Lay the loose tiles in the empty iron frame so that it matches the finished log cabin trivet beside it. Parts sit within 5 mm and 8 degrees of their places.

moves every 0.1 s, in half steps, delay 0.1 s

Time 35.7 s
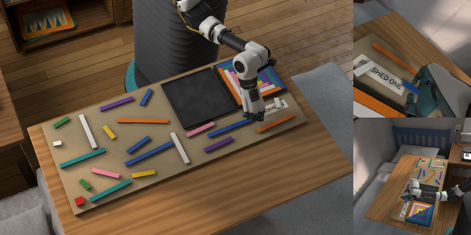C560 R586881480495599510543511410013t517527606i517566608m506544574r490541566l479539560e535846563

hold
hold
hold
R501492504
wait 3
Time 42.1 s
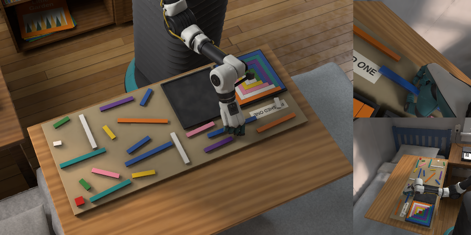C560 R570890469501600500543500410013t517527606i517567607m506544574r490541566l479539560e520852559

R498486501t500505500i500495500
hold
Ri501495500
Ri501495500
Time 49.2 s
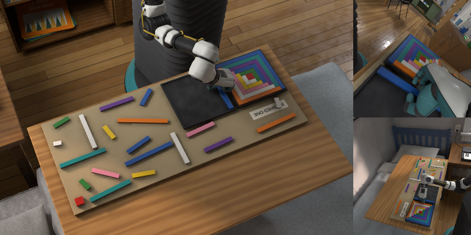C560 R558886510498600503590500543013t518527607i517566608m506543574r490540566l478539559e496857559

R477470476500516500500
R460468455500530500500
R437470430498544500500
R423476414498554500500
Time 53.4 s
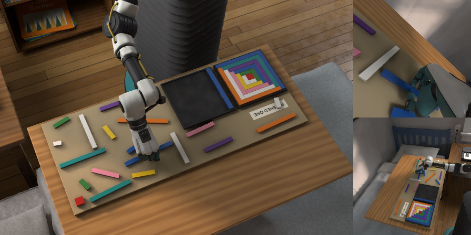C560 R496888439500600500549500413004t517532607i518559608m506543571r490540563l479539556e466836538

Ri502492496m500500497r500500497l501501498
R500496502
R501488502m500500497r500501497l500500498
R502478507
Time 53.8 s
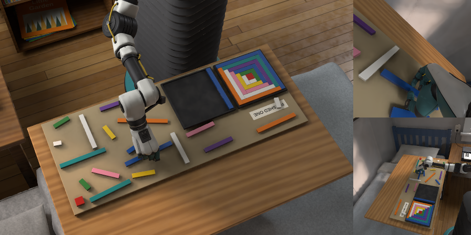C560 R496888439500600500550500413004t518532607i519559608m506543567r490540559l479540554e466836538

R506462516m500500497l500501498
R509452529
R518450550500502500500m500501498r499501499l500501499
R527454573
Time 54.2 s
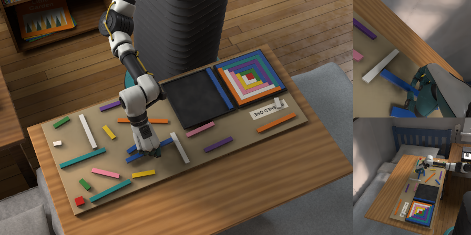C560 R497883441500600500549500413004t518532607i519559608m506543564r490541557l479541552e462835539

R537472598500502500500
R545486615500502500500m500501500r500502499
R547496623
R549496624502504499500
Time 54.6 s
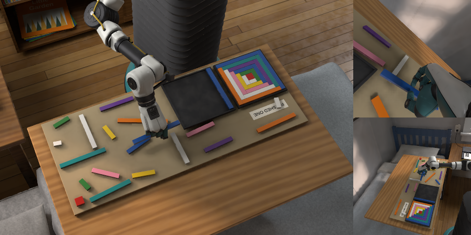C560 R503877458499600499548500412005t518532607i519559608m506545563r490542556l478541551e448833547

R548498621502504499500
R550498620
R550500622502502500500
R548498621502504500500
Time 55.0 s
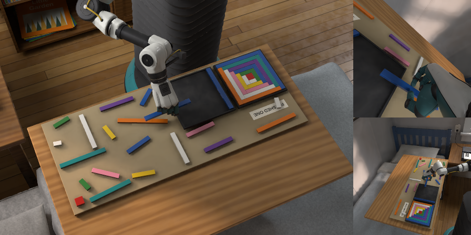C560 R512877481500600499546500411005t518532607i519559608m506545563r490543556l478541551e442835557

R548498619
R547498615500504500500
R543502606
R539506590
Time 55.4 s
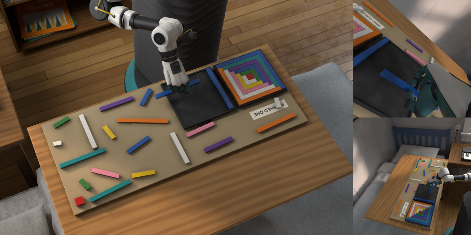C560 R521877503500600499544499410005t518532607i519559608m506545563r490543556l478541551e453853577

R528508567
R521506547502502500500
R511504523
hold
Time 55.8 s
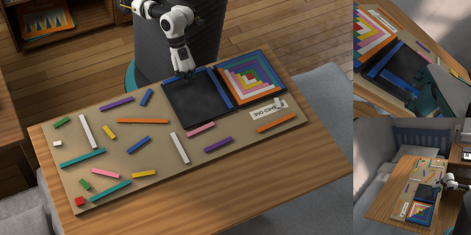C560 R527878517500600499543499410005t518532607i519559608m506545563r490543556l478541551e472863597

hold
hold
hold
hold
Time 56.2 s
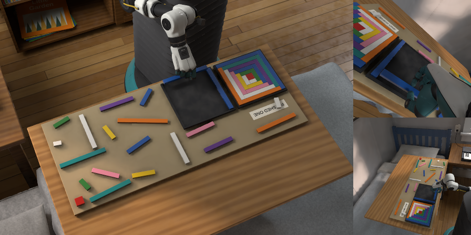C560 R527879518500600500542500409005t518532607i519559608m506545563r490543556l478541551e474863599

hold
R504498501
hold
R504498501
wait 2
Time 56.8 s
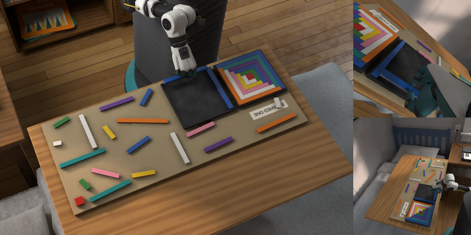C560 R527879518500600500542500409005t518532607i519559608m506545563r490543556l478541551e475863599

R502510499
R503522497
R501526496
R502520499
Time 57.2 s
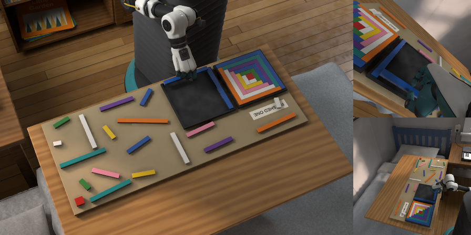C560 R528881518500600500543500409005t518532607i519559608m506545563r490543556l478541551e475863600

R502510500
R501504502
R503498503
hold
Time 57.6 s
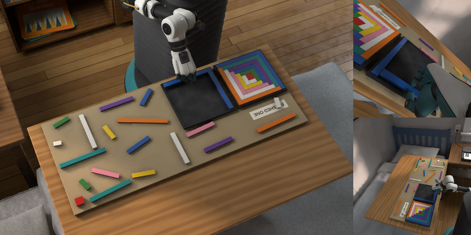C560 R528884518500600500543500409005t518532607i519559608m506545563r490543556l478541551e474863601

R506498501
R504500501
R502504500
R501508502
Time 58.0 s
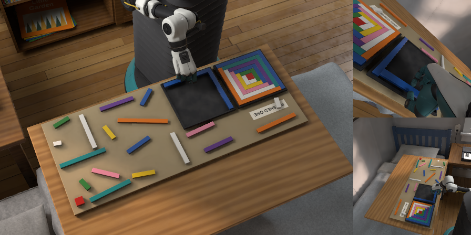C560 R528884518500600500542500409005t518532607i519559608m506545563r490543556l478541551e475863601

R500508506
R500504508i500495497
Rt500501499i500498499
Rt500499500i500501500
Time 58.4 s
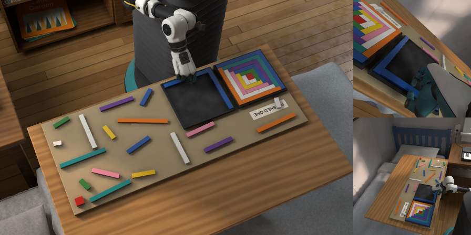C560 R528886518500600500542500409005t518532607i519559608m506545563r490543556l478541551e475863603

Rt500496500i500503500
Rt500494500i500505500
Rt499496500i499507500m500499505r500498503l500499502
Rm500500506r500499503l500498505
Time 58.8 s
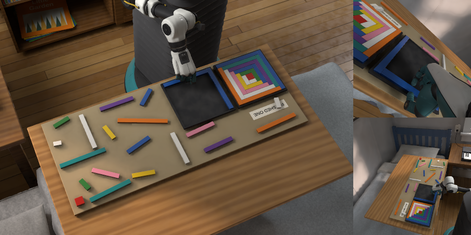C560 R528886519500600500542500409010t518528607i519562608m506545563r490543556l478541551e475863603

Rm500500506r500498506l500499504
Rm500500505r500499504
Rm500499505l501500502
Rr500500502
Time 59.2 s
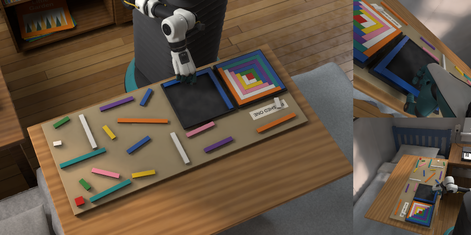C560 R528886519500600500542500409014t517527607i518567608m506545570r490541562l478540556e475863603

Rr500500502l500500502
Ri499500499m500500501r500500502l500500502
Rr500500502
R500494500
R501484496r500499501l501500501
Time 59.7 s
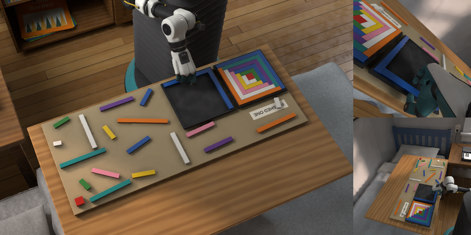C560 R528886519500600500542500409014t517527607i517567608m506544574r490541565l478540559e475863603

R499474481
R495468455
R484468426
R473474402
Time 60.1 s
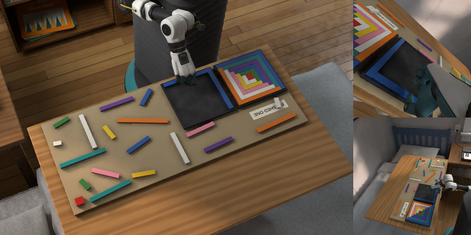C560 R527882513500600500543500409014t517527607i517567608m506544574r490540566l479540559e471863596

R462480387
R452488381
R442492380
R430496385
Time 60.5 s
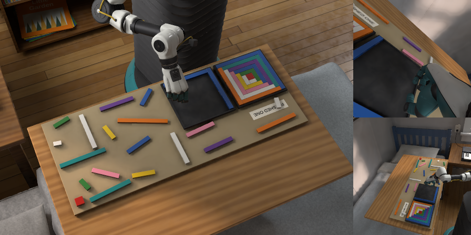C560 R518879492499600500543501410014t517527607i517567608m506544574r490540566l479540559e452850570

R420496391
R411496397
R405496402
R397496408
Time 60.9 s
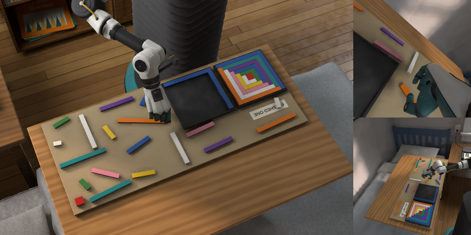C560 R503879471500600501543501410014t517527607i517567608m506544574r490540566l479540559e438828553

R392498415
R386496422
R384496427
R381496433
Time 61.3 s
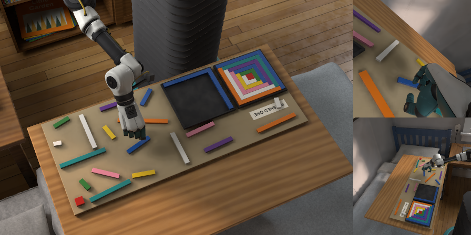C560 R481879454500600500543500410014t517527607i517567608m506544574r490540566l479540559e433812546

R387498441
R408504456
R438510474
R469508490
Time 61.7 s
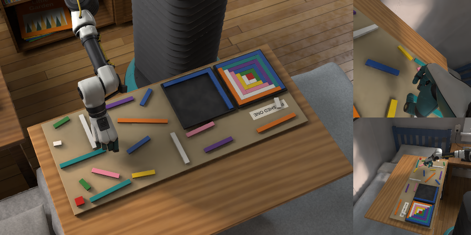C560 R461880443500600500542500409014t517527607i517567608m506544574r490540566l479540559e436811542

hold
hold
hold
hold
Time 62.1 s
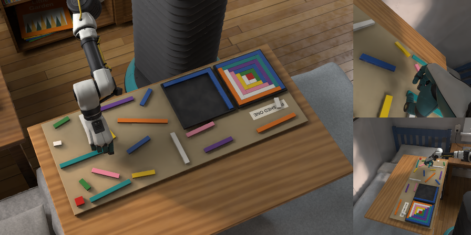C560 R458881442500600500543500410014t517527607i517567608m506544574r490540566l479540559e438813542

R501496504
R500494506
hold
R501494504
hold
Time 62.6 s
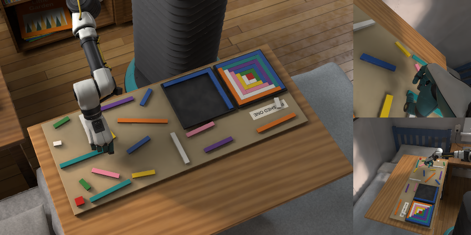C560 R458881442500600500543500410014t517527607i517567608m506544574r490540566l479540559e437813542

hold
B500499500
B498493500
B496484500
B494475500
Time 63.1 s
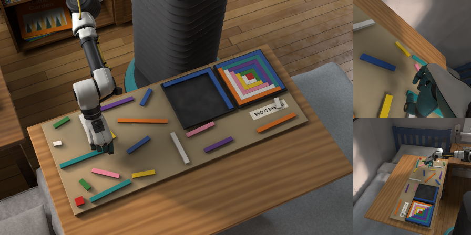C560 R458880442500600500543500410014t517527607i517567608m506544574r490540566l479540559e437813542

B492469500
B491467500
B492469500
B494474500
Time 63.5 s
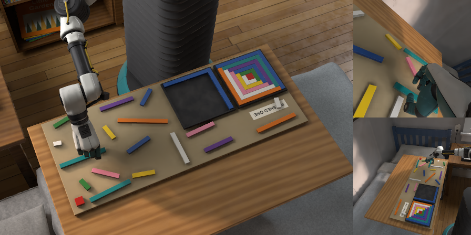C560 R446881437500600500542500409014t517527607i517567608m506544574r490540566l479540559e426813536

B496482500
hold
hold
hold
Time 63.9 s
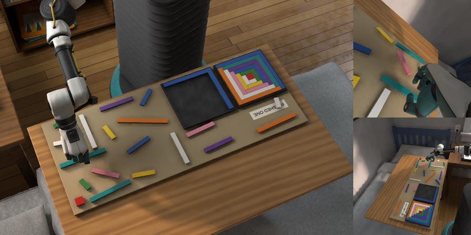C560 R439881433500600500543500410014t517527607i517567608m506544574r490540566l479540559e418812533

hold
R498498501500500500500
R496500501
hold
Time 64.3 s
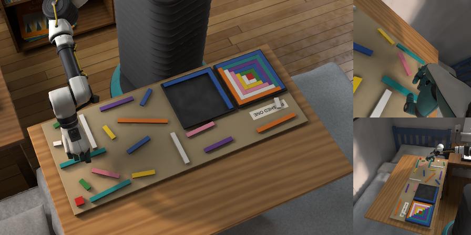C560 R440880433500600500543500410014t517527607i517567608m506544574r490540566l479540559e419813533

hold
hold
hold
hold
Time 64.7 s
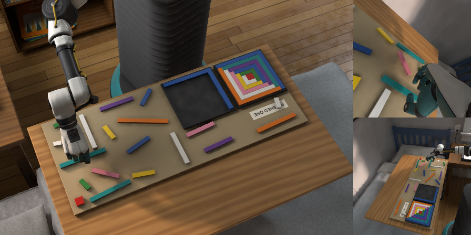C560 R440881433500600500543500410014t517527607i517567608m506544574r490540566l479540559e419813533

R501504502
R501512502
R503514503500498500500
R501510502
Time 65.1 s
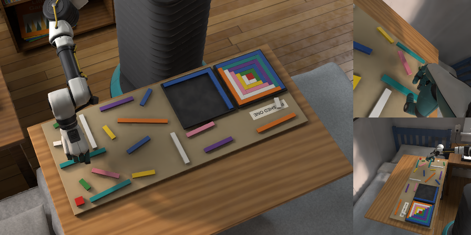C560 R440882433500600500543500410014t517527607i517567608m506544574r490540566l479540559e420815533

R501504502
hold
R501496504
hold
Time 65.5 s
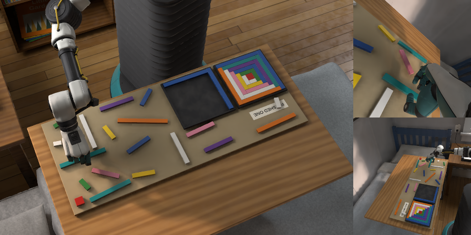C560 R440884433500600500544500410014t517527607i517567608m506544574r490540566l479540559e421817533

hold
R501506504
R501514504
R501518504
R501512502
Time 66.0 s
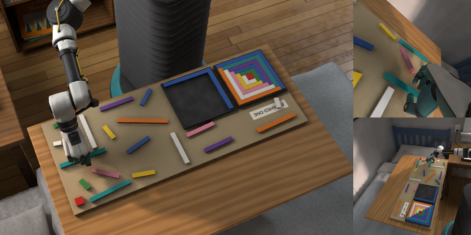C560 R440886433500600500543500410014t517527607i517567608m506544574r490540566l479540559e422818533

R501506504
hold
R501498504
hold
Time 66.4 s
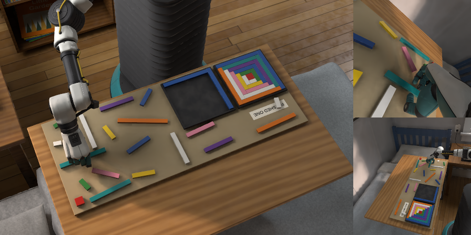C560 R440888433500600500544500410014t517527607i517567608m506544574r490540566l479540559e423820533

Rt500505499i500495500
hold
Rt500504500i500495500
Ri500495500
Rt500501500i500495500
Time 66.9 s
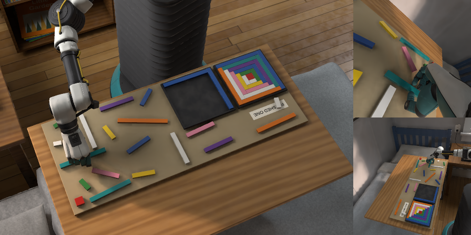C560 R440888433500600500544500410007t517531606i518563608m506544574r490540566l479540559e423820533

Rt500502500i500495500
Rt500501500i500499500
Rt501501498i501498498m500500499
Rt501504497i501495497m500500497r500500498l500500498
Rt501505497i501494497r500500497
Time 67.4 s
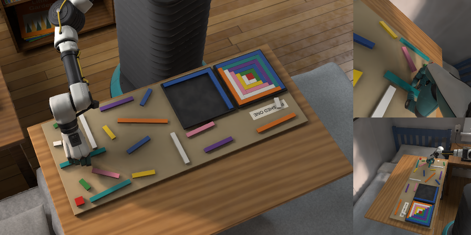C560 R440888433500600500544500410005t518532606i518559608m506544574r490540566l479540559e423820533

Rm500500497r500500497l501500497
Rm500500497r500500497
Rm500500497r500500497l501500498
Rm500500497r500500497l500500498
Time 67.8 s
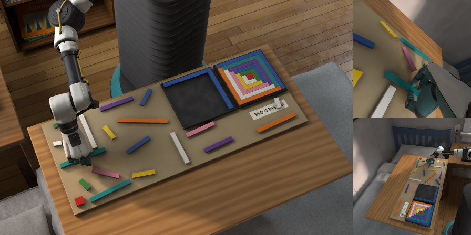C560 R440888433500600500544500410004t518532606i518559608m507544569r490540562l479540556e423820533

hold
Rm500500497r500501497l500500498
R501490502
R501482502m500500497r500501498l500501498
R508468508500498500500
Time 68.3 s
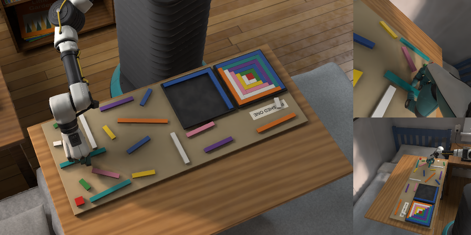C560 R440888433500600500544500410004t518532607i518559608m507544565r490540558l479540553e423820533

R517456515500492500500
R537450526500480500500m500501499r499501499l500501499
R560452542498466500500
R584464558500452500500
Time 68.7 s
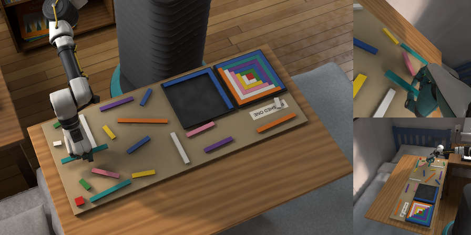C560 R443881435500600500549500413004t518532607i518559608m507544563r490541557l478541552e418812533

R606478572500444500500t499505497r500502499
R616490579502440499500
R622496582500438498500
R622496582500440498500
